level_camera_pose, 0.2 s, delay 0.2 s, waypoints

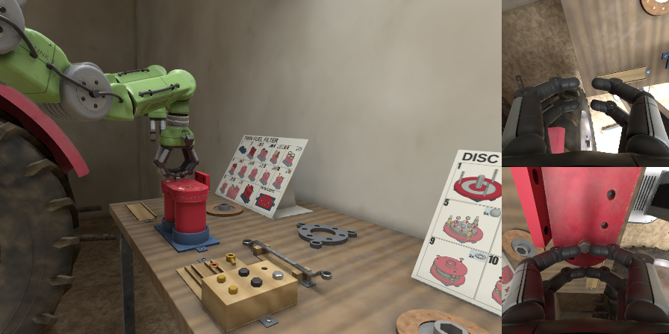R -216 152 852, -8 99 11, -79 0 -62, 11, tips 18 -13 131, 18 13 131, -18 6 130, -18 -6 130. L -367 77 1182, 0 100 -1, 33 0 -94, 15, tips 19 15 131, 18 -16 131, -18 -15 131, -18 16 131. Base. Camera 1109, 0 14 99, 100 -2 0
R446538463492599511421500438011t500500500i500500500m500500500r500500500 L408519546500600499533500406015t500500500i500500500m500500500r500500500 B500500500

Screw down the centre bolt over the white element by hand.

R449538464501599513401500513000t500507496i500488494m500492495r500508495 L409519545500600499533500406015m500501500r500499500
